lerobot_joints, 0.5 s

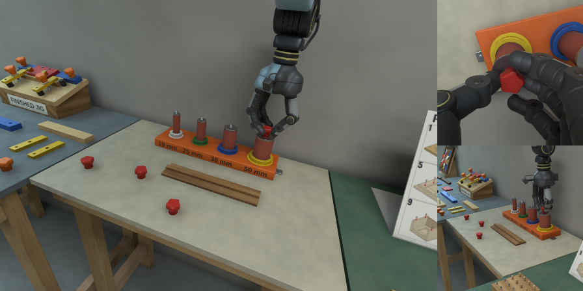R joints 57 47 26 87 -24 51 -83, 635 -489 139, 0 0 -100, 50 86 0, 23, tips 0 -22 175, 30 7 173, 0 24 178, -30 8 173. Torso joints 571. Camera 49 -370 384, 87 2 -49, 9 -99 12
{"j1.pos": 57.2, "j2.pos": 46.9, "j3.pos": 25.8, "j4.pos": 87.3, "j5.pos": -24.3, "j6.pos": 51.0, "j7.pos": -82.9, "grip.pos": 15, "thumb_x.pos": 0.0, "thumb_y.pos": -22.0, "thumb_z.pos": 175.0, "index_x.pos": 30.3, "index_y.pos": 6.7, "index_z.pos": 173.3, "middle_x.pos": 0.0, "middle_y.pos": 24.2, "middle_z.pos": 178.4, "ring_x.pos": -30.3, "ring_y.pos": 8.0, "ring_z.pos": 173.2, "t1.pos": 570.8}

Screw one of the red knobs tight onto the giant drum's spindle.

{"j1.pos": 48.7, "j2.pos": 44.4, "j3.pos": 13.0, "j4.pos": 87.8, "j5.pos": -12.3, "j6.pos": 48.9, "j7.pos": -39.1, "grip.pos": 4, "thumb_x.pos": 0.0, "thumb_y.pos": 2.6, "thumb_z.pos": 163.9, "index_x.pos": 30.3, "index_y.pos": 6.5, "index_z.pos": 173.4, "middle_x.pos": 0.0, "middle_y.pos": 5.3, "middle_z.pos": 172.5, "ring_x.pos": -30.3, "ring_y.pos": 7.9, "ring_z.pos": 173.3, "t1.pos": 571.0}
